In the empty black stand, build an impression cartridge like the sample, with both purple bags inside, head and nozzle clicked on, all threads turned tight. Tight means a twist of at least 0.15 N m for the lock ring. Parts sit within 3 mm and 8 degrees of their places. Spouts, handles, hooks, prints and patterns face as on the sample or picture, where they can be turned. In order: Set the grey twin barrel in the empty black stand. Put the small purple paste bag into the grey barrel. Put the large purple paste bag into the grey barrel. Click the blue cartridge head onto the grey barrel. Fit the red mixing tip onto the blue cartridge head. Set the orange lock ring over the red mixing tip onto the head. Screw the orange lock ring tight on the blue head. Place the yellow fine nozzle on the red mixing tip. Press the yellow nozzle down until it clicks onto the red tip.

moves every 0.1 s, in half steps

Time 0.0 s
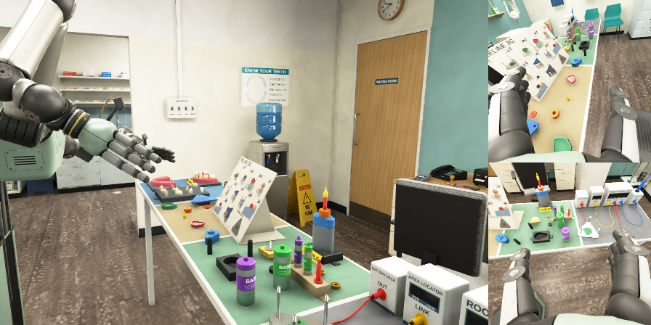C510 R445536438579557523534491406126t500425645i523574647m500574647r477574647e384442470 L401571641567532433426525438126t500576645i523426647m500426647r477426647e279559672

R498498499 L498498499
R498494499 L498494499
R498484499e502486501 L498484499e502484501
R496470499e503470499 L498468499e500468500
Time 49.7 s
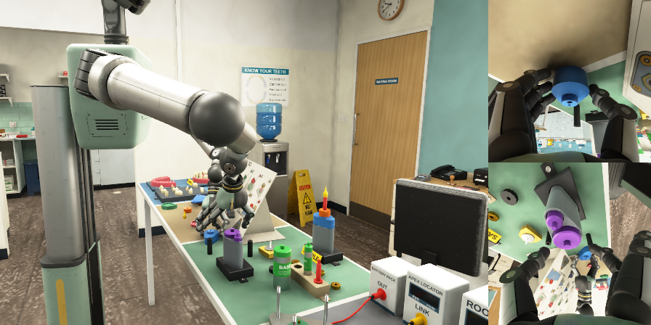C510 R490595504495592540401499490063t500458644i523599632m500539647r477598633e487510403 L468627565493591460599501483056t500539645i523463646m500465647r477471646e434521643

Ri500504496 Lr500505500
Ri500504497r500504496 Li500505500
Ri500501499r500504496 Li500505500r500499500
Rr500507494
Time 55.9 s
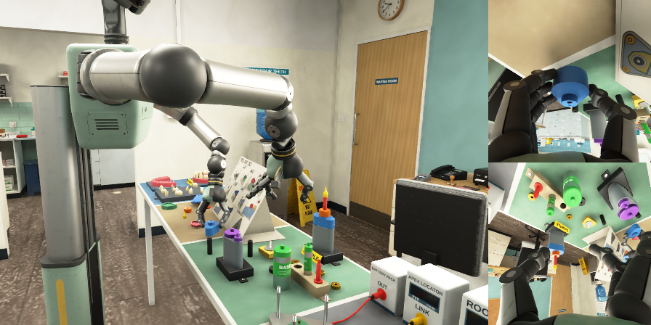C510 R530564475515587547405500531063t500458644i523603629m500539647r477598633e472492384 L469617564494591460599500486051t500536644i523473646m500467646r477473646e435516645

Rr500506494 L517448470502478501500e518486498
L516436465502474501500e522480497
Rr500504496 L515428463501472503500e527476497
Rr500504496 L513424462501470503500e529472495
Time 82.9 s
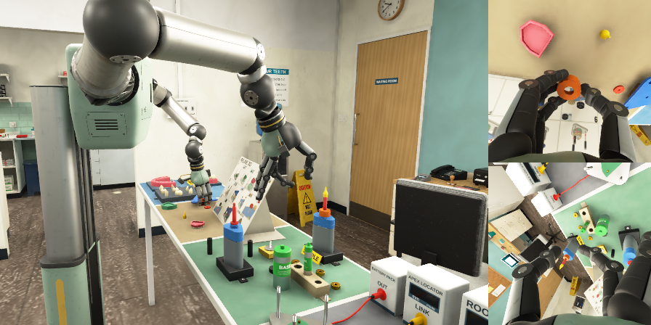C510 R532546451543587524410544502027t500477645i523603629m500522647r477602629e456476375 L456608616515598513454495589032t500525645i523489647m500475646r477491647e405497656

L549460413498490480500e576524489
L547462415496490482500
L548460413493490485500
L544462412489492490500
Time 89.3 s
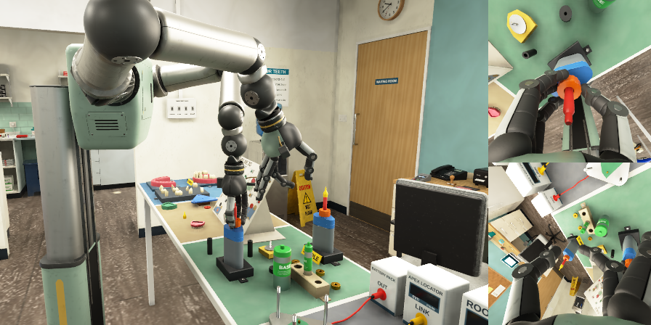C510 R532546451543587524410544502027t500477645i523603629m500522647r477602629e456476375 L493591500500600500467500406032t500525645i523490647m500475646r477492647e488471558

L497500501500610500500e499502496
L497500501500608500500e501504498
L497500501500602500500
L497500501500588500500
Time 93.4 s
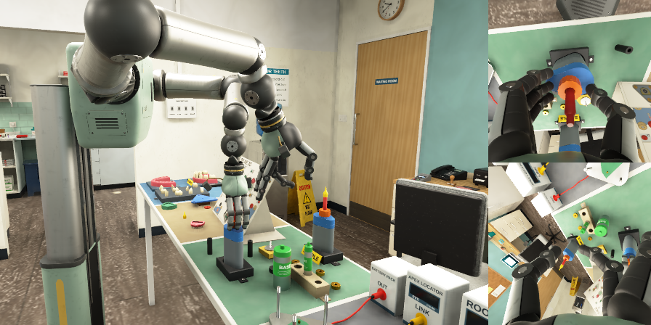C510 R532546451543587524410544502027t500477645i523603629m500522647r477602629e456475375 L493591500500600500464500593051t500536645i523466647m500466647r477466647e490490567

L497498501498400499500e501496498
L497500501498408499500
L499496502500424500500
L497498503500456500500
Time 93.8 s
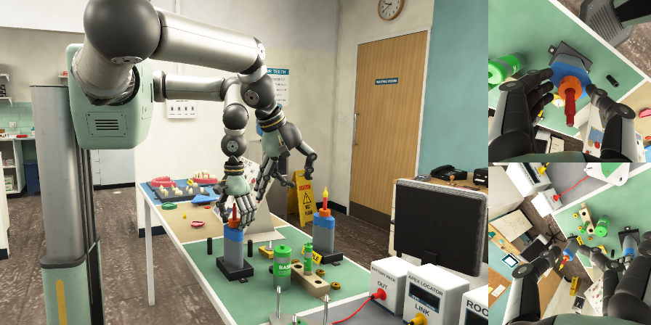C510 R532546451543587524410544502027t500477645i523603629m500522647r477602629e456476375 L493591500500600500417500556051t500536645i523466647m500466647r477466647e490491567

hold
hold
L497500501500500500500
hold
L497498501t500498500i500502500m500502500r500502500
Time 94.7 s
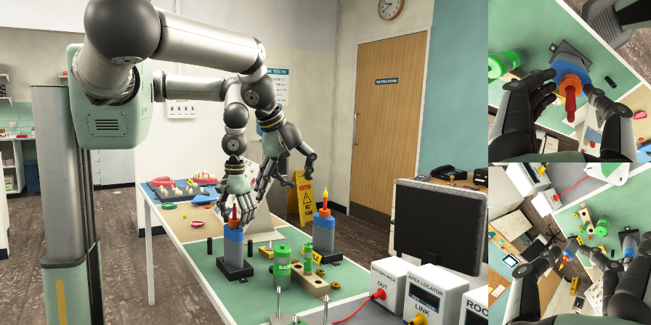C510 R532546451543587524410544502027t500477645i523603629m500522647r477602629e456476375 L494590501500600500416500554041t500530645i523471647m500472647r477472647e490491568

Lt500494500i500505500m500505500r500505500
L497498501500502500500t500494500i500505500m500505500r500505500
Lt500500499i500505500m500505500r500505500
L497498501498502499500i500505500m500501500r500505500
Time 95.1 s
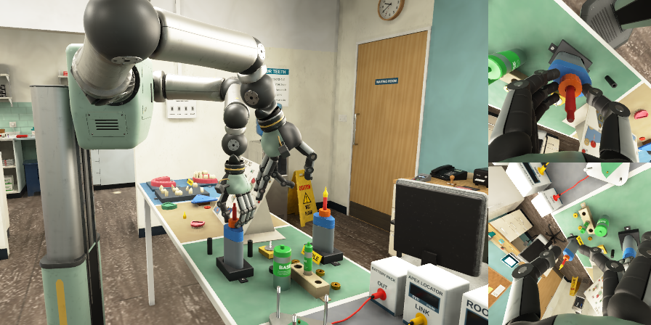C510 R532546451543587524410544502027t500477645i523603629m500522647r477602629e456476375 L494590501500600500416500555035t500529645i523477647m500476647r477477647e490491568

Li500505500r500505500
L497498503500502500500i500505500r500505500
Li500505500r500505500
Li500505500r500505500
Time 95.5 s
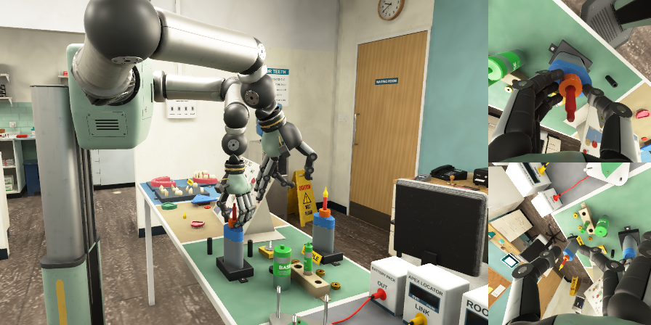C510 R532546451543587524410544502027t500477645i523603629m500522647r477602629e456476375 L494590501500600500417500556036t500529645i523483647m500475647r477483647e490491568

L497500501500502500500i500505500r500505500
Li500505500r500505500
Li500505500r500505500
L497498501500502500500i500505500r500506500
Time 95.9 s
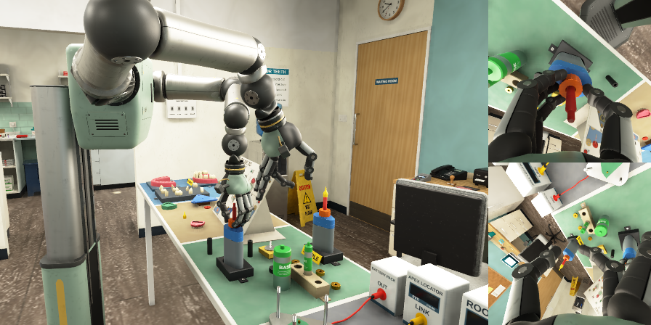C510 R532546451543587524410544502027t500477645i523603629m500522647r477602629e456476375 L494591501500600500418500557036t500529645i523487647m500475647r477489647e490491568

Lt500500501i500501500r500506500
L497498503500502500500r500506500
L497498503500506500500t500498500i500503499m500502499r500501499
L497498503500514500500t500492498i500506498m500505499r500502498
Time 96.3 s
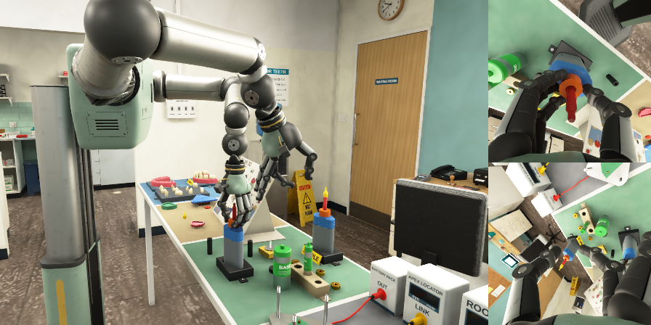C510 R532546451543587524410544502027t500477645i523603629m500522647r477602629e456476375 L494590501500600500420500560036t500529645i523488647m500476647r477493647e490491568

L497498503501538498500t500490497i500507497m500506498r500503497e501486492
L497498503501564498500t500493498i500506498m500504499r500502499
L497498501500586500500t500492498m500505499r500502499e501470490
L497498501500600500500r500501500
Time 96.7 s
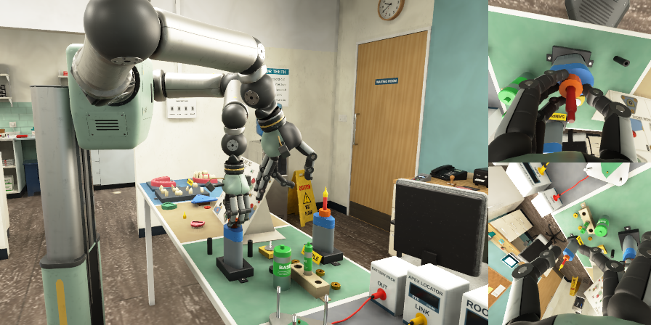C510 R532546451543587524410544502027t500477645i523603629m500522647r477602629e456476375 L493591501500600500460500591034t500528645i523489647m500476647r477494645e490487566

L497500503500608500500t500491498i500506498m500506499r500502500
L497500503500608500500t500490497i500507497m500507498r500503499
L497500503502608501500t500489497i500508497m500508498e497464480
L497500503502606501500t500489497m500509498r500503499
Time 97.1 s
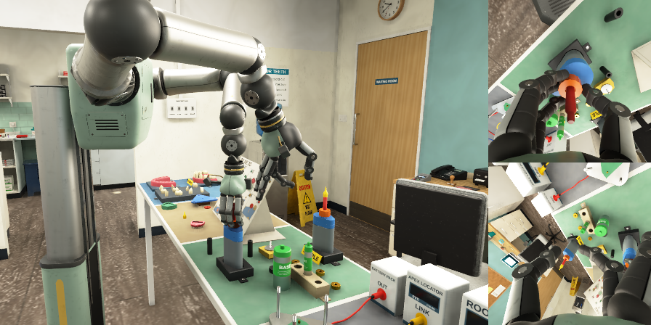C510 R532546451543587524410544502027t500477645i523603629m500522647r477602629e456476375 L493591500500600500538500592033t500527644i523490647m500476647r477495645e490480563

L496498505500606500500t500488497i500508497r500503499
L496498505500606500500e495468485
L498500506500608500500
L498500506502606501500
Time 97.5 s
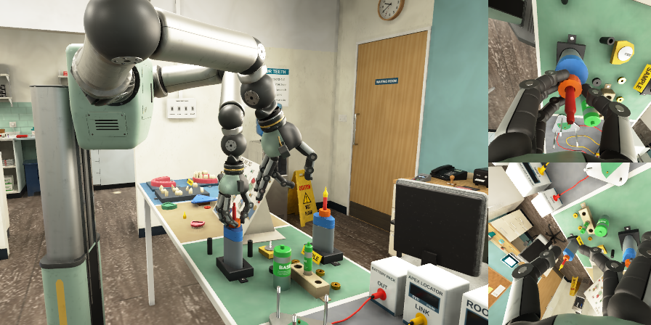C510 R532546451543587524410544502027t500477645i523603629m500522647r477602629e456476375 L493591501500600500593500537033t500526645i523490646m500476647r477495646e489473560

L496500505502606501500m500510497e495484483
L498500506500606500500e498494493
L498500506500606500500e500500500
L498500506500608500500e501506503
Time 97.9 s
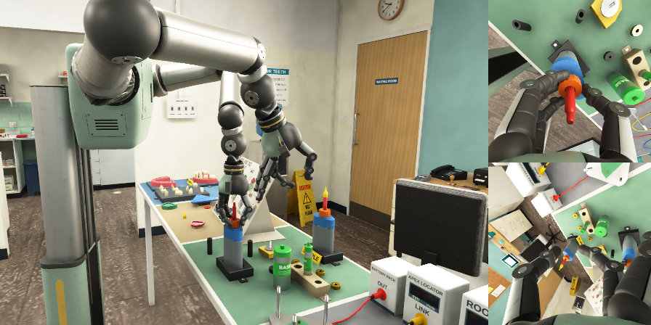C510 R532547451543587524410544502027t500477645i523603629m500522647r477602629e457476375 L493591501500600500592500460032t500526645i523491646m500476646r477495645e488470558

L498500506500606500500e499502496
L499500504500608500500e502508501
L501500504501604498500
L501500504500604500500e499502496
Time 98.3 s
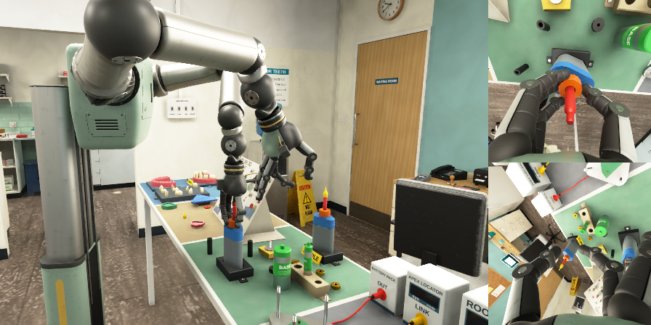C510 R532546451543587524410544502027t500477645i523603629m500522647r477602629e457476375 L493591501500600500535500406032t500526645i523491646m500476646r477495645e488470558

L501500504500606500500e500500500
L499500504500608500500e501506498
L499500504501608498500e501506498
L499500502500608500500e499502496
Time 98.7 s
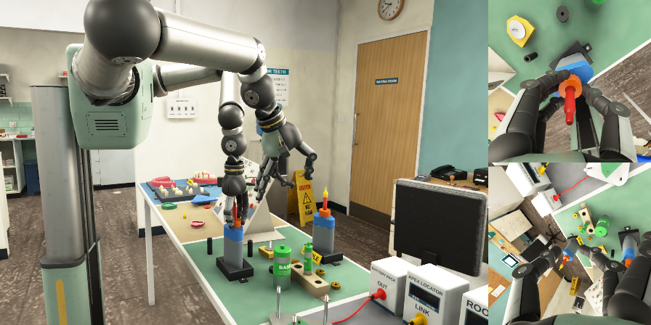C510 R532546451543587524410544502027t500477645i523603629m500522647r477602629e456476375 L493591501500600500458500409032t500526645i523491646m500476646r477495645e488471559

L499500502500608500500i500506498m500510497r500501500e501506498
L499500502500604500500
L499500502500594500500
L499500502501580498500
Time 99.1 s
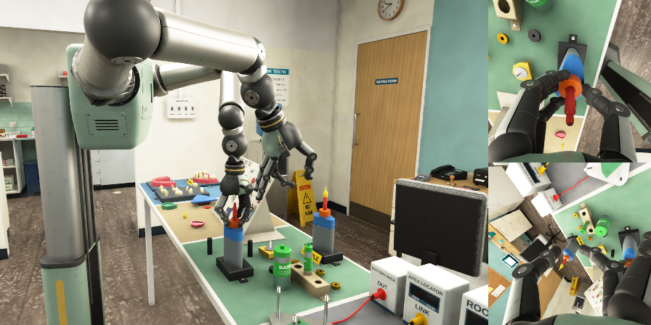C510 R532546451543587524410544502027t500477645i523603629m500522647r477602629e456476375 L494591501500600500408500461032t500526645i523491646m500476646r477495646e487469557

L499500502501546498500
hold
hold
hold
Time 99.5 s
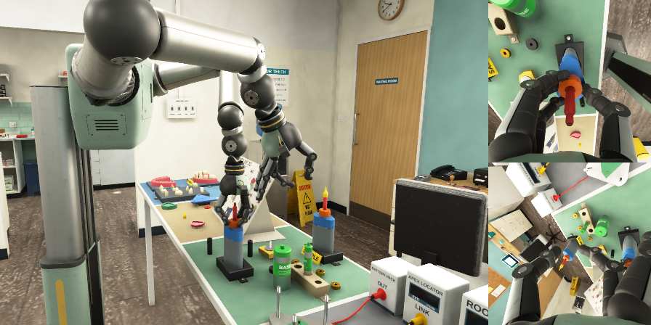C510 R532546451543587524410544502027t500477645i523603629m500522647r477602629e457476375 L494591501500600500403500474032t500526645i523491646m500476646r477495646e487467555

Lt500494498i500503499m500505499r500501500
L497500503500498500500t500499500i500500501m500500501r500499500
Lt500501500i500499500m500499500
L497500501500496500500
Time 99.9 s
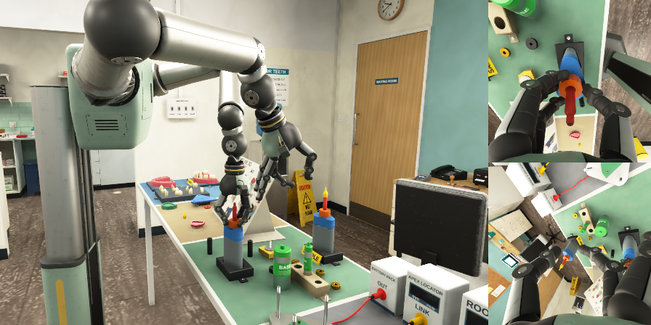C510 R532546451543587524410544502027t500477645i523603629m500522647r477602629e456476375 L494591501500600500404500473035t500528645i523491647m500475647r477495646e487467555

L499500502500494500500t500501500i500498499m500499499r500498500
L499500504500486500500t500501500i500498500m500498500
L497500503500462500500t500505500i500493500m500495500r500493500
L497498503501434498500t500509500i500484501m500492500r500483501
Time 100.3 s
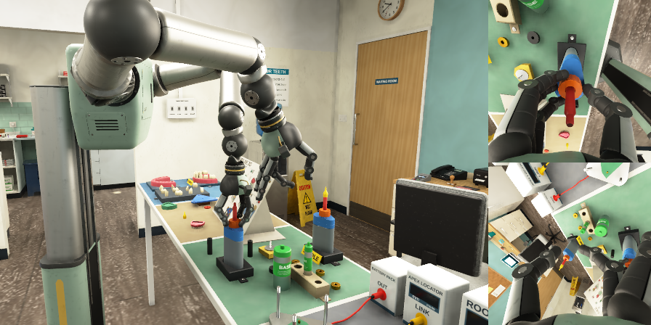C510 R532546451543587524410544502027t500477645i523603629m500522647r477602629e456476375 L494591501500600500412500453041t500531645i523488646m500472647r477492645e487468556

L497498503501412498500t500512500i500475500m500490500r500474500
L497498501498400499500t500509500i500478500m500492500r500477501
L496500501498394499500t500504500i500488500m500496500
L496498501498394499500i500497500m500499500
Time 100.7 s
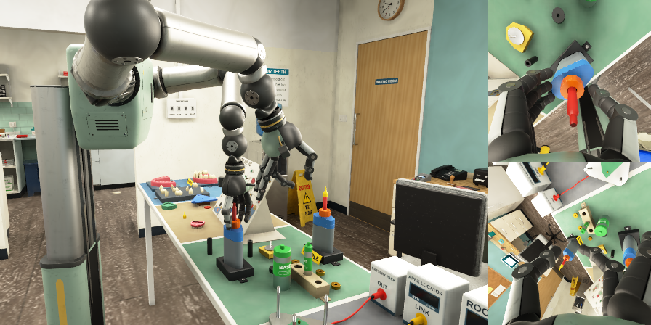C510 R532546451543587524410544502027t500477645i523603629m500522647r477602629e456476375 L493591501500600500468500405058t500540645i523466646m500464647r477467646e489475561

L496498501500394500500t500499500m500501500r500498500
L496498501500394500500t500498500m500502500
L496498501500392500500t500497500
L497498501500392500500t500496500m500502500
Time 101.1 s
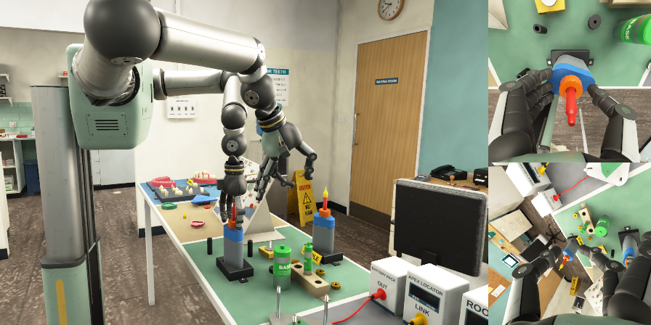C510 R532546451543587524410544502027t500477645i523603629m500522647r477602629e456476375 L493591501500600500545500411055t500538645i523466646m500465647r477466646e490483565

L496500501501392498500
L496498501501394498500
L497498501498392499500
L498498499498392499500e500504500
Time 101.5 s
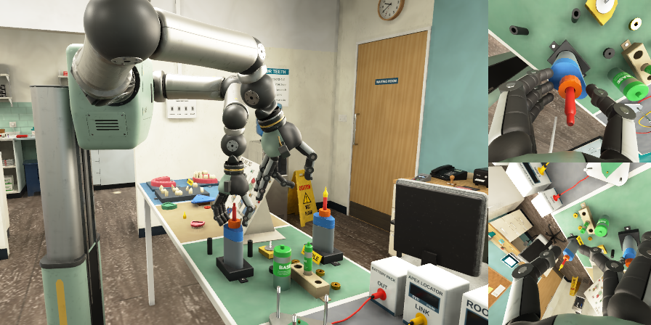C510 R532546451543587524410544502027t500477645i523603629m500522647r477602629e456476375 L493591501500600500596500471052t500536645i523466646m500466647r477466646e490490568

L498500499500392500500
L498498499500394500500e501494492
L496500501500392500500e500498494
L497496501500392500500e502496494
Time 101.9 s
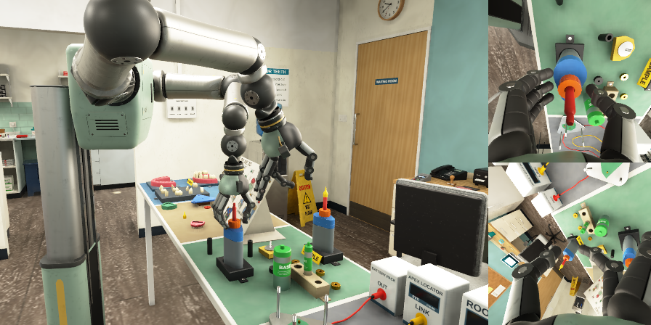C510 R532546451543587524410544502027t500477645i523603629m500522647r477602629e456476375 L493591501500600500588500548052t500536645i523466646m500466647r477466646e490489567

L497498501498392499500e499500502
L499500502498392499500e501496498
L499498502500392500500e499498496
L497498501500394500500e501512496
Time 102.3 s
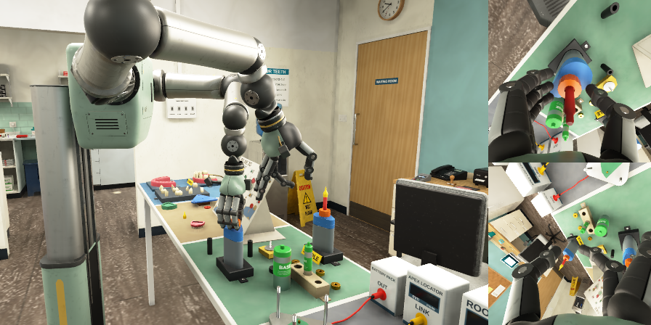C510 R532546451543587524410544502027t500477645i523603629m500522647r477602629e456476375 L493591501500600500526500597052t500536645i523466646m500466647r477466646e490489567

L497498501498392499500e503504497
L499500502498394499500e500498500
Re502496501 L501496503500394500500e499494496
L497500503500396500500
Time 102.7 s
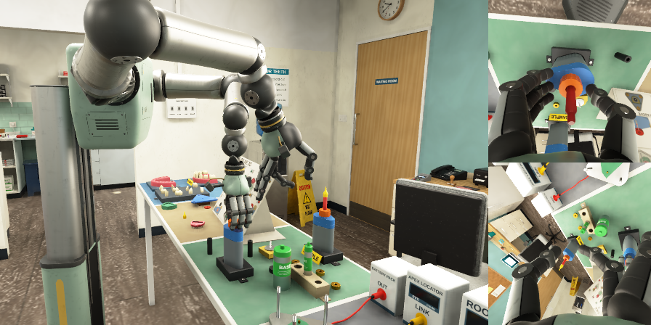C510 R532546451543587524410544502027t500477645i523603629m500522647r477602629e456476375 L494591501500600500450500586052t500536645i523466646m500466647r477466646e490489567

L497498501498406499500e500518506
L499498502498420499500
L499498504500454500500
hold
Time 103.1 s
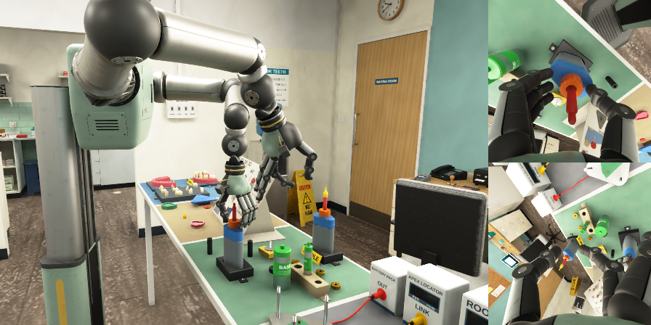C510 R532546451543587524410544502027t500477645i523603629m500522647r477602629e456476375 L494591501500600500416500553052t500536645i523466646m500466647r477466646e490493568

hold
hold
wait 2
L496498505
hold
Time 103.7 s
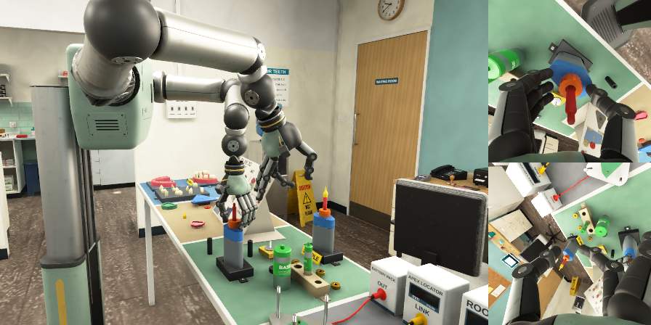C510 R532546451543587524410544502027t500477645i523603629m500522647r477602629e456476375 L493591501500600500416500554052t500536645i523466646m500466647r477466646e490493568

hold
hold
L497498501t500496500i500503500m500504500r500503500e501492492
L498498499t500495500i500505500m500505500r500505500e500488494
Lt500495500m500505500e501486490
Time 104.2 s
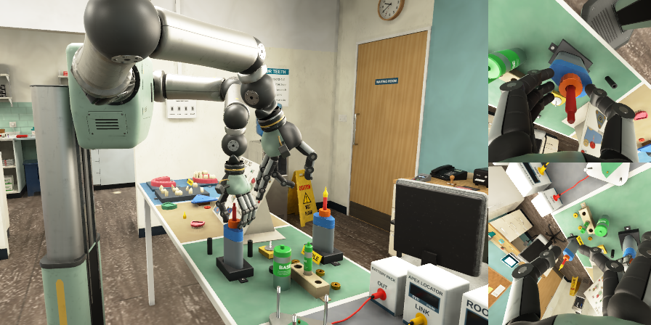C510 R532546451543587524410544502027t500477645i523603629m500522647r477602629e456476375 L494591501500600500416500554047t500534645i523468647m500469647r477468646e490491568

L495498502500502500500t500495500i500505500m500505500r500505500e501482492
Lt500495500i500505500m500505500r500505500
L497500503500502500500t500495500i500505500m500505500r500505500
Lt500495500i500505500m500505500r500505500
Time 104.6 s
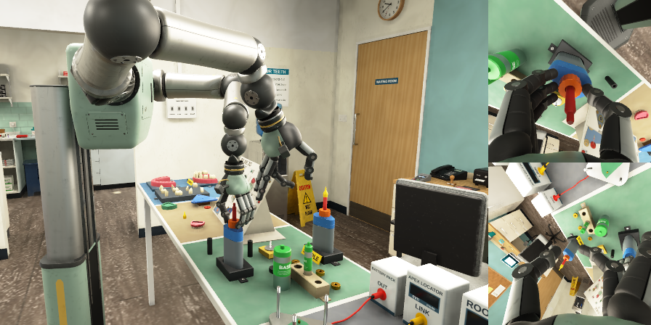C510 R532546451543587524410544502027t500477645i523603629m500522647r477602629e456476375 L493591501500600500416500555037t500529645i523474647m500474647r477474646e490489567

L499498502500502500500t500499500i500505500m500505500r500505500
Li500505500m500500499r500505500
Li500505500m500500499r500505500
L497500501500502500500i500505500r500505500
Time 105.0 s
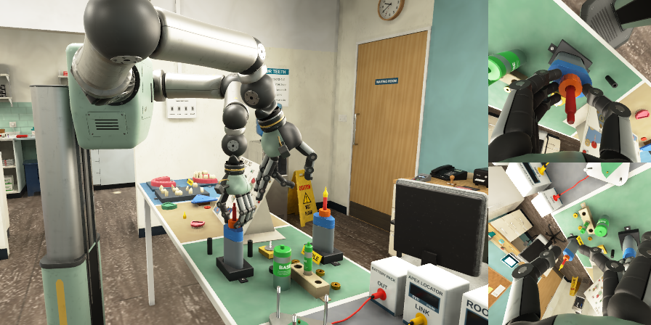C510 R532546451543587524410544502027t500477645i523603629m500522647r477602629e456476375 L493591501500600500417500556036t500529645i523480647m500475646r477480646e490489567

Li500505500r500505500
Li500505500r500505500
L497498503498502499500i500505500r500505500
Li500505500r500505500
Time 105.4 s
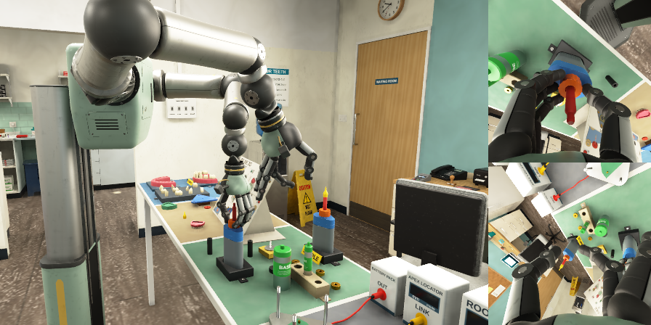C510 R532546451543587524410544502027t500477645i523603629m500522647r477602629e456476375 L493591501500600500418500557036t500529645i523485647m500475646r477485647e490489567

L497498501500502500500i500505500m500499500r500505500
Li500501500r500505500
L497498501500502500500r500505500
L497498501500506500500i500499500r500505500
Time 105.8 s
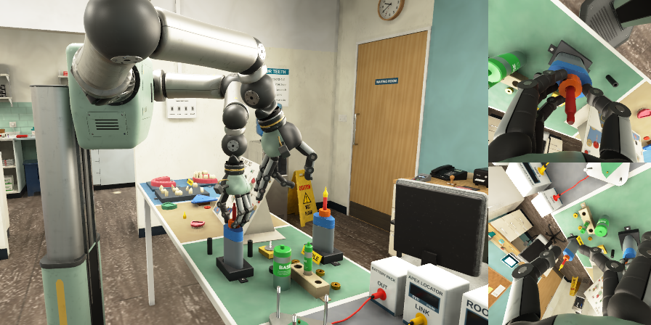C510 R532546451543587524410544502027t500477645i523603629m500522647r477602629e456476375 L493591501500600500418500558037t500529645i523487647m500474646r477491647e490488567

L497498503500514500500r500505500
L497500503500538500500t500494499i500504499m500502500r500502499
L497500501500566500500t500490497i500506498m500504499r500503498
L496498501500588500500e498472482
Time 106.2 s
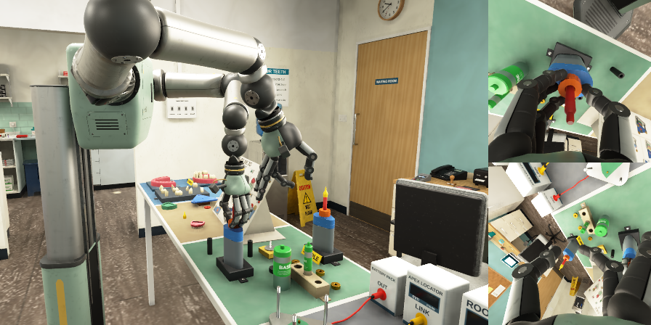C510 R532546451543587524410544502027t500477645i523603629m500522647r477602629e456476375 L493591501500600500438500578034t500526645i523488647m500475646r477494646e490487566

L496498501500604500500t500491497r500502498e500474489
L496498501500608500500t500491497i500506498m500504499r500503498
L495498502500608500500t500490497m500505499
L495498502500608500500t500489497i500507498m500506499r500504499
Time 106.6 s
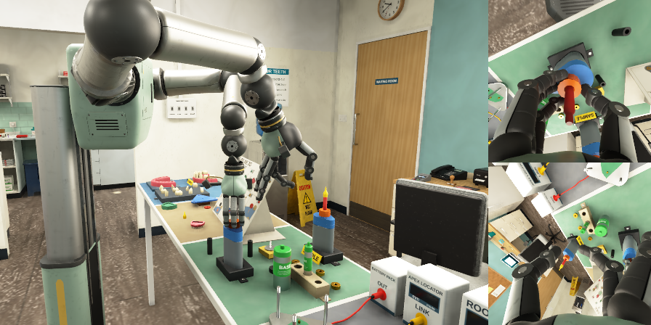C510 R532546451543587524410544502027t500477645i523603629m500522647r477602629e456476375 L493591501500600500511500599033t500525644i523488647m500475646r477494645e490481564

L496498505500610500500e495466479
L496500505500610500500t500488497i500508498m500507499r500504499
L496500505500610500500i500508497r500505498
L496498505500610500500
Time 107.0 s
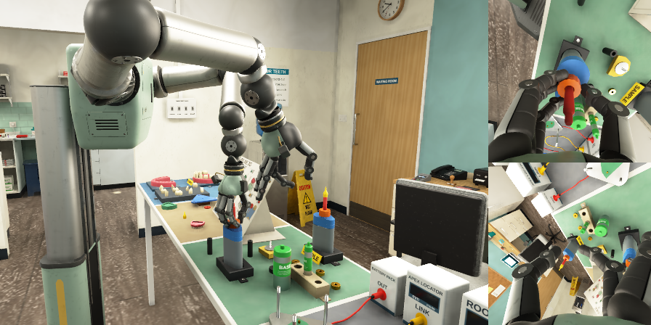C510 R532546451543587524410544502027t500477645i523603629m500522647r477602629e456476375 L493591501500600500580500559032t500525644i523489647m500475646r477495646e489474560

L496500505500610500500
L497500503501610498500e498494493
L498500506501608498500t500490497i500507497r500502499e499502496
L498500506500608500500t500488496m500508498e500500500
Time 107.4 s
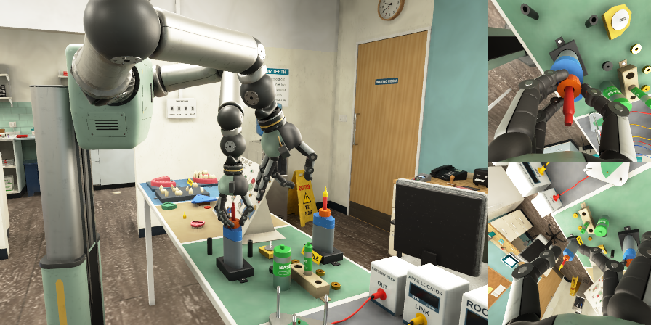C510 R532547450543587524410544502027t500477645i523603629m500522647r477602629e456476375 L493591501500600500599500483032t500525645i523489647m500475646r477497645e488471558

L498500506500612500500i500509497r500499501e501504503
L498500506500610500500i500511496m500510497r500496502e499502496
L500498506500610500500i500511496r500492504e501504503
L501498509501610498500i500513495r500488506e500502500
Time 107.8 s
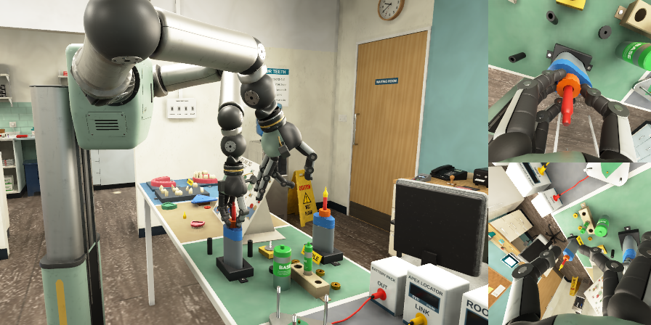C510 R532546450543587524410544502027t500477645i523603629m500522647r477602629e456476375 L493591501500600500556500417032t500524644i523486648m500474646r477503642e488471558

L502500507501614498500e501502498
L502500507501612498500e501504498
L502500505500610500500i500514494r500485506e499502496
L501500504500600500500i500510496r500495502e501506503
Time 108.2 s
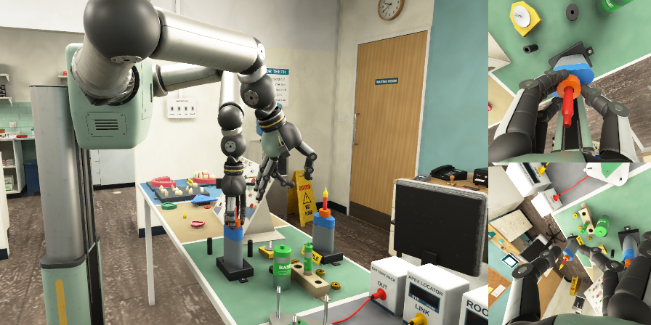C510 R532546451543587524410544502027t500477645i523603629m500522647r477602629e457476375 L493591501500600500477500403032t500524644i523489647m500475646r477498645e488471558

L501500504500580500500
L501500503500548500500e499502496
hold
L499498504i500507497r500498500
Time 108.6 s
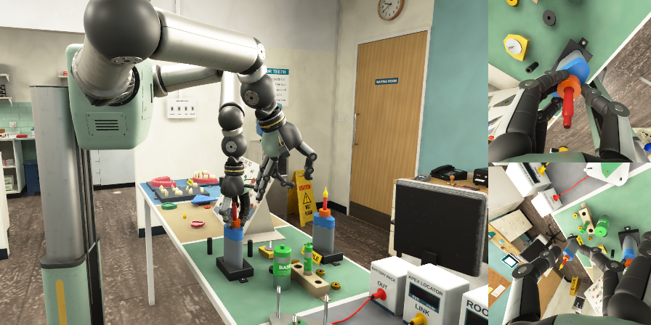C510 R532546451543587524410544502027t500477645i523603629m500522647r477602629e456476375 L493592501500600500442500418032t500525644i523490646m500475646r477497646e488472559

L499498504500502500500
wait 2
Lt500491498i500506498m500507499r500498501
L499500504t500497499i500502499m500502499r500499500
Lt500501500i500499500m500499500
L499498504
Lt500501500i500499500m500499500r500498500
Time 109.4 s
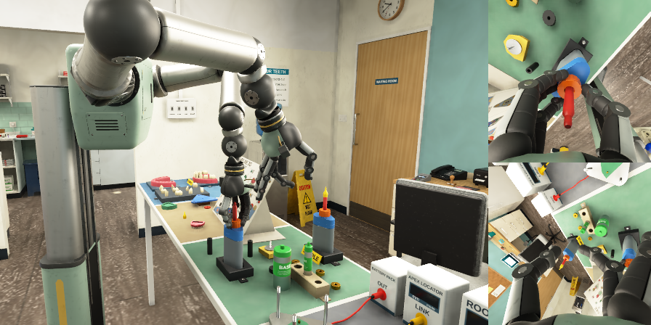C510 R532546451543587524410544502027t500477645i523603629m500522647r477602629e456476375 L493592501500600500442500419035t500527645i523489646m500474646r477498645e488472559

L499494502i500499500m500499500
L497480501t500503500i500496500m500497500r500495501
L497464503t500507500i500490500m500493500r500487501
L497444503t500512500i500482499m500490500r500478501
